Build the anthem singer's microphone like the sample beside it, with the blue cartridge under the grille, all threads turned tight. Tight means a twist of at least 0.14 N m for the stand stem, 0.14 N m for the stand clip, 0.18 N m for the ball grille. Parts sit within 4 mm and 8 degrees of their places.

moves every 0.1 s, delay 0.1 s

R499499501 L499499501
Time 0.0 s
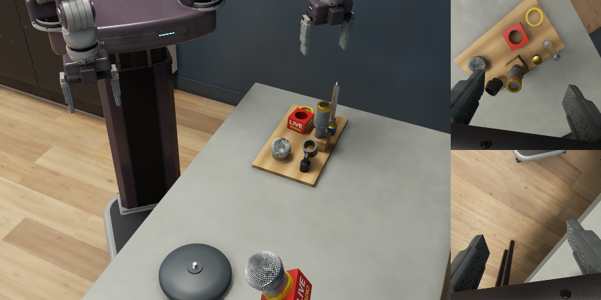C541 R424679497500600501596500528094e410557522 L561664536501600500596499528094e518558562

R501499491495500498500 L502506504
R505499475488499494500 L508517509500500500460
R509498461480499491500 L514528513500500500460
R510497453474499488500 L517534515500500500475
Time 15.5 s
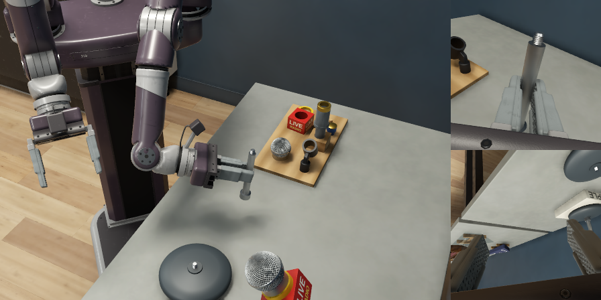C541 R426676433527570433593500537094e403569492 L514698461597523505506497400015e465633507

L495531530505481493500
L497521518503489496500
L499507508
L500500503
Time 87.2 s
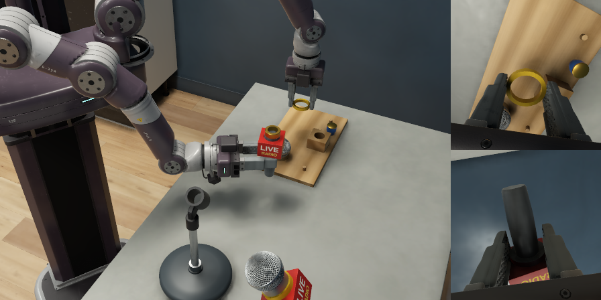C541 R528698475600501503497499600040e434638472 L550702531501600501597499478045e506590525

L483470454
L483470454
L483470454499500502500
L484471454
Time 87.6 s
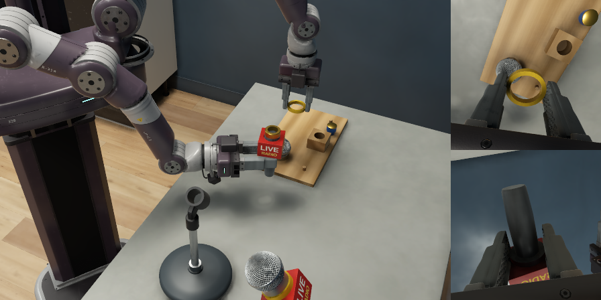C541 R528698475600501503497499600040e434638472 L544690512501600501597499478045e499579513

L483472454
L483472454
L483472452
L483474452
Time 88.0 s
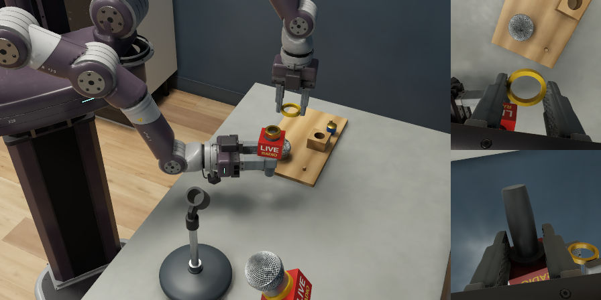C541 R528698475600501503497499600040e434638472 L537678492500600501597500478045e490571503

L484478456
L487484462
L491490474
L495496487
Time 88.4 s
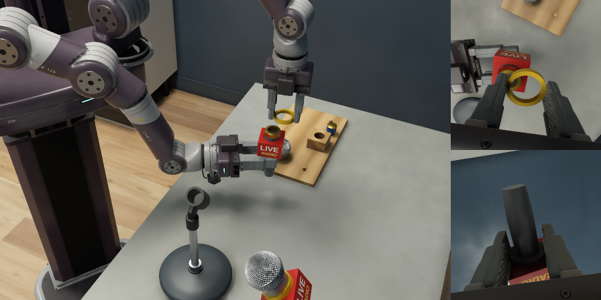C541 R528698475600501503497499600040e434638472 L531669474500600500597500478045e484567496

L497498497
L498499500500500500500
hold
hold
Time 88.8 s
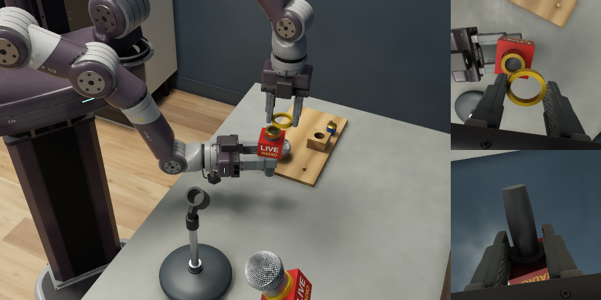C541 R528698476600501503497499600040e434638472 L530669470499600500597501477045e483567494

L491506507
L484514513501500500500
L486516512
L493513506
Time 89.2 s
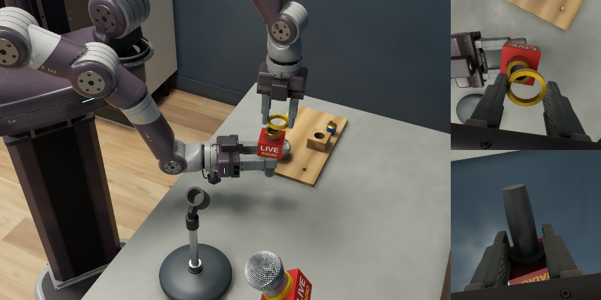C541 R528698475600501503497499600040e434638472 L527672473499600501597501477045e483567495

L497511502
L499509500
L499505500
hold
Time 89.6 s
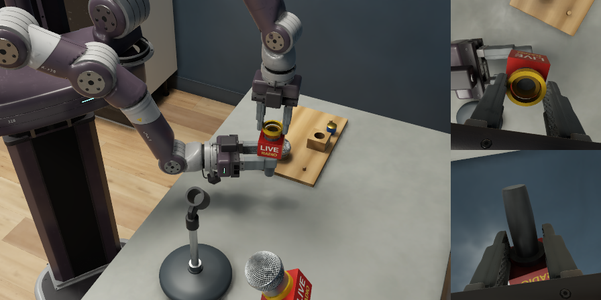C541 R528698475600501503497499600040e434638472 L526677474499600501597501477045e484569494

hold
hold
L498506500
L498512500
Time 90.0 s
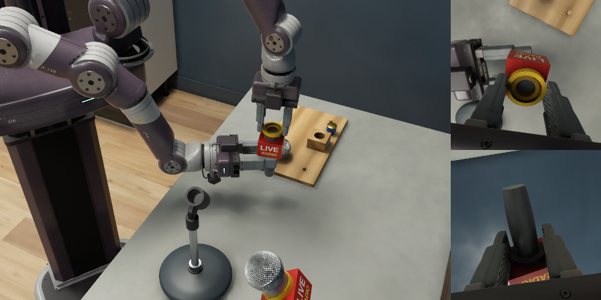C541 R528698476600501503497499600040e434638472 L526678474499600501597501477045e485569494

L499509500
L499502501
hold
hold
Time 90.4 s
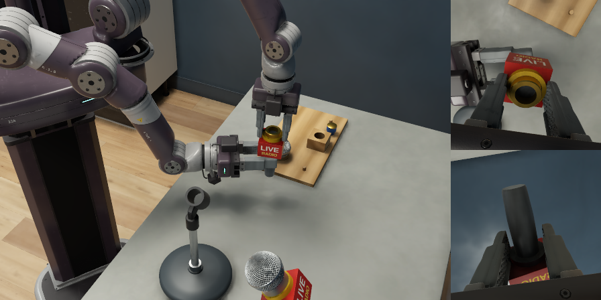C541 R528698475600501503497499600040e434638472 L526682474499600501597501477045e486571493

hold
hold
L499499500500500499515
hold
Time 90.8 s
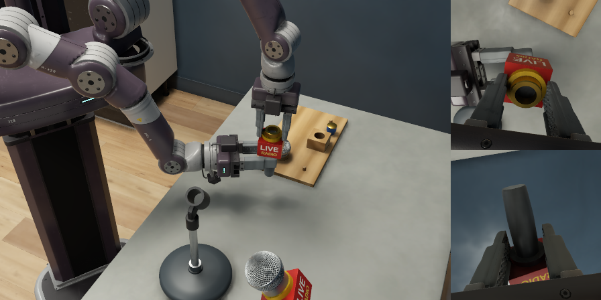C541 R528698476600501503497499600040e434638472 L526682474499600501597501477045e486571493

L498499500500500500500
hold
L499493501
L500481502
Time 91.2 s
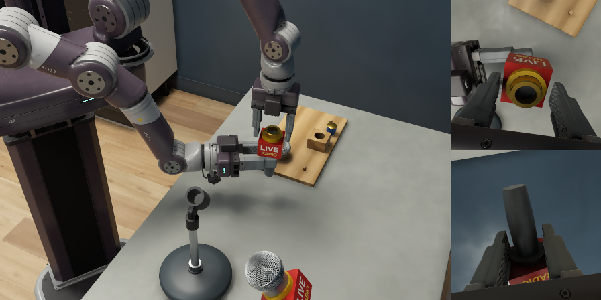C541 R528698475600501503497499600040e434638472 L526682474500600501597501477060e486571493

L505479509
L514489521
L523501532500500500480
L529509538
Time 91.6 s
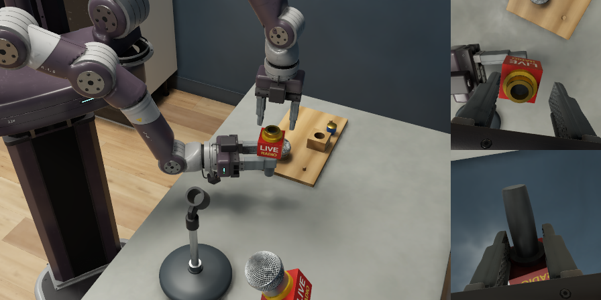C541 R527698475600501503497499600040e434638472 L529676478500600501597501477060e485568497

L531514541
L532516542500500499500
L530517541
L530519541
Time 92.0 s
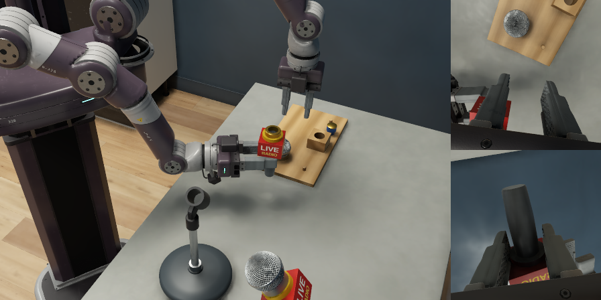C541 R528698476600501503497499600040e434638472 L543681495499600500597501477040e495574504

L531521541
L530522541500500499500
L530523540
L529525539
